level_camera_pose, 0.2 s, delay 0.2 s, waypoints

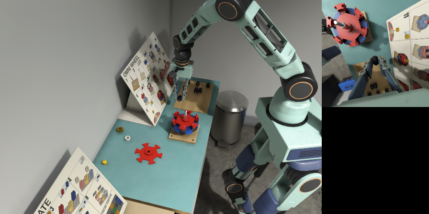R 91 885 1130, -1 100 1, -96 -1 27, 21. Base. Camera 996, 0 65 76, 100 0 0
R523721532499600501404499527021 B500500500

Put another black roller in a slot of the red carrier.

R517716510499600501403499526000
